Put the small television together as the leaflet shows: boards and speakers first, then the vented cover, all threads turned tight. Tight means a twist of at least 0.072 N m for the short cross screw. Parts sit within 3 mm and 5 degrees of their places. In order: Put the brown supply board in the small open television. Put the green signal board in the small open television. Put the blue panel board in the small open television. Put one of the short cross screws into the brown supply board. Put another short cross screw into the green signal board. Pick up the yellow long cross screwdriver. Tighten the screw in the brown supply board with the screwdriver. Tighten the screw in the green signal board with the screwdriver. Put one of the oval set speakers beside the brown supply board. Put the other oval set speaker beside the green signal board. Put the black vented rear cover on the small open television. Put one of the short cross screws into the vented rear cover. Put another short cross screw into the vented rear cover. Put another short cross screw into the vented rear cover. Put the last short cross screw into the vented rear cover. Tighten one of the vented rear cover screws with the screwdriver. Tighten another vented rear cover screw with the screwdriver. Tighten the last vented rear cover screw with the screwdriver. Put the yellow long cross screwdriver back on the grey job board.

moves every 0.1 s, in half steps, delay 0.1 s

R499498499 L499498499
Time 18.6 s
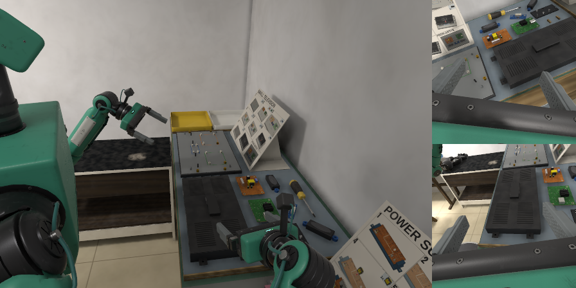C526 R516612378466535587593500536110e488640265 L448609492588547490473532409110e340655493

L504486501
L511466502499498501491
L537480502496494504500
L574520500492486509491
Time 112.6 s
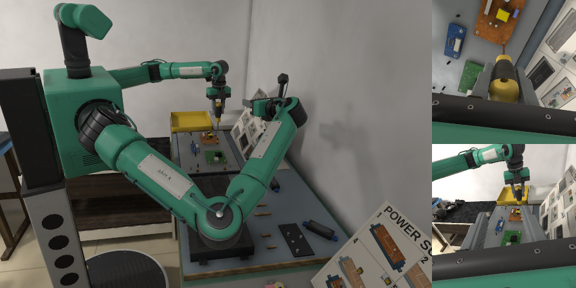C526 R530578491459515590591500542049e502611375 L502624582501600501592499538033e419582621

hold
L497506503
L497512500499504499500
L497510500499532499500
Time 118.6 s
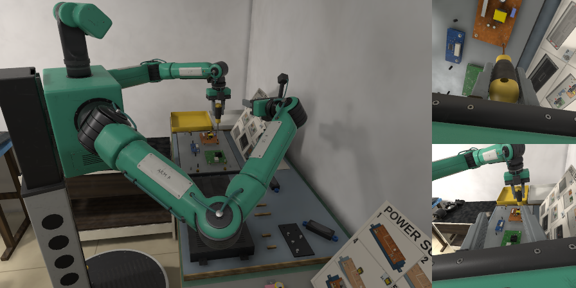C526 R529577491459515590591500542049e501610375 L502625583501600500597499524033e418582621

L500502500501616499500
L500502500501622499500
L500502500500624500500
L500502500500626500500
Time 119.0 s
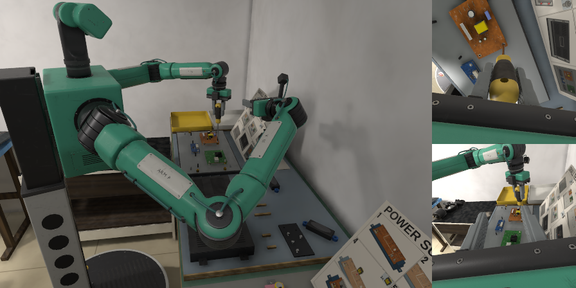C526 R530578491459514590591500542049e501610375 L503625582501600500584499446033e418582621

L499502499500626500500
L499502499500626500500
L497504500500626500500
L496504499500624500500
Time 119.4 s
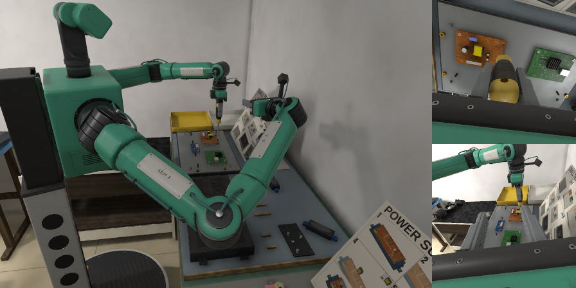C526 R530578491459514590591500542049e501610375 L503625582500600499510499401033e419582621

L496504499501624499500
L496504499500626500500
L496504499500626500500
L494504500500626500500
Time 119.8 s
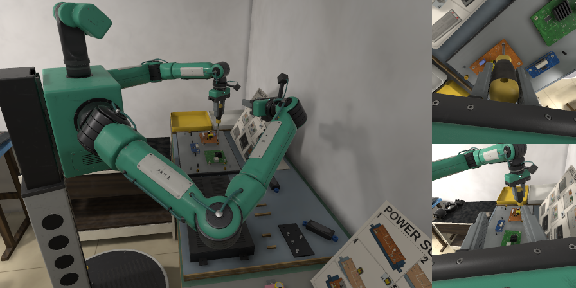C526 R529577491459515590591500542049e501610375 L503625581499600499429499430033e420582620

L494504500500626500500
L494504500500626500500
L494504500500626500500
L494504503500626500500
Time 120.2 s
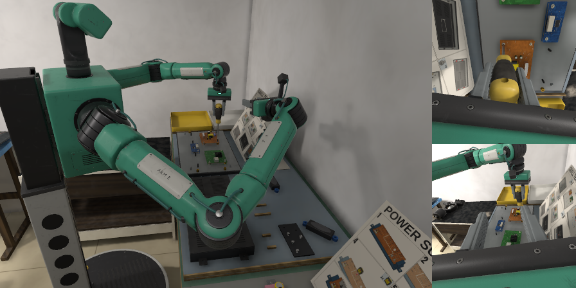C526 R529577491459514590591500542049e501610375 L502625581499600500401499512033e420582620

L494504503500624500500
L494504503500624500500
L494502503500616500500
L494496503500576500500
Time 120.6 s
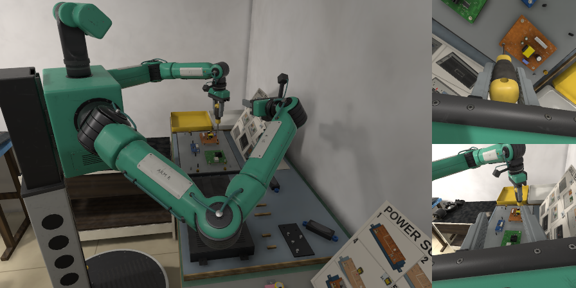C526 R529577491459514590591500542049e501610375 L502625581499600501447499585033e419582621

L496488502500526500500
L497488500500474500500e503488497
L499492499500434500500
L499496499500404500500
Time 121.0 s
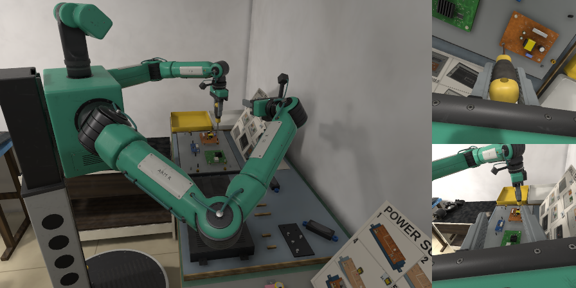C526 R530578491459515590591500542049e501611375 L502624581499600501453499588033e419580621

L500496500499386499500
L500498500499378499500
L499498501500376500500
L499498501500376500500
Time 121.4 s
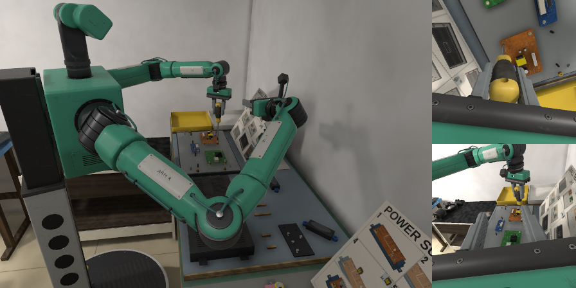C526 R530577491459515590591500542049e502611375 L502624581499600500404499527033e419580620

L500498503500376500500
L500500503500376500500
L500498503500376500500
L497498503501376499500
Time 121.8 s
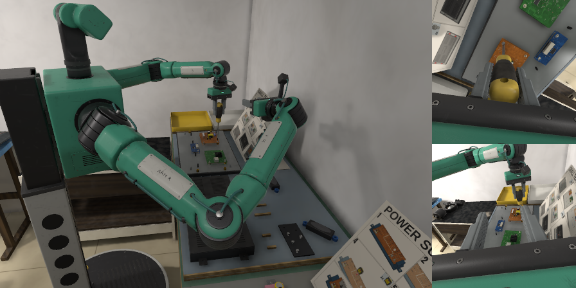C526 R530577491459515590591500542049e501611375 L503624581499600499419499441033e420581620

L497498503501376499500
L497498503500376500500
L496498504499376499500
L496498504499376499500e499498501
